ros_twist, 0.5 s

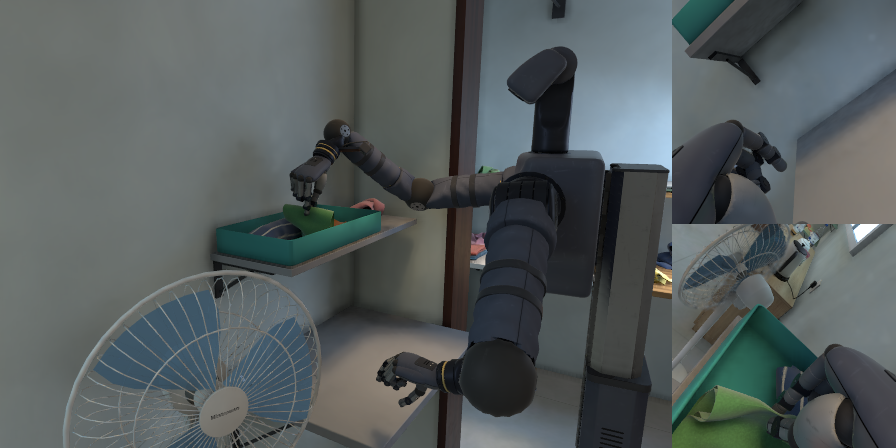R 587 74 1205, 13 7 -99, 11 99 9, 0, tips 15 39 125, 17 54 126, 6 45 63, -10 43 56, -22 42 51. L 309 208 857, 58 -6 -81, -80 9 -59, 33, tips 15 -13 124, 15 -80 125, 6 -44 74, -10 -40 66, -21 -39 59. Base. Camera -13 1108 1419, 44 -87 -21, -89 -45 0

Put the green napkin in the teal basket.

right_twist: {linear: {x: 0.004, y: 0.048, z: -0.042}, angular: {x: -0.17, y: 0.02, z: 0.00}}
right_gripper: {position: 0.001}
right_thumb: {thumb_x: 0.000, thumb_y: 0.000, thumb_z: 0.000}
right_index: {index_x: 0.000, index_y: 0.000, index_z: 0.000}
right_middle: {middle_x: 0.000, middle_y: 0.000, middle_z: 0.000}
right_ring: {ring_x: 0.000, ring_y: 0.000, ring_z: 0.000}
right_little: {little_x: 0.000, little_y: 0.000, little_z: 0.000}
left_twist: {linear: {x: 0.000, y: 0.000, z: 0.000}, angular: {x: 0.00, y: 0.00, z: 0.00}}
left_gripper: {position: 0.034}
left_thumb: {thumb_x: 0.000, thumb_y: 0.000, thumb_z: 0.000}
left_index: {index_x: 0.000, index_y: 0.000, index_z: 0.000}
left_middle: {middle_x: 0.000, middle_y: 0.000, middle_z: 0.000}
left_ring: {ring_x: 0.000, ring_y: 0.000, ring_z: 0.000}
left_little: {little_x: 0.000, little_y: 0.000, little_z: 0.000}
cmd_vel: {linear: {x: 0.000, y: 0.000}, angular: {z: 0.000}}
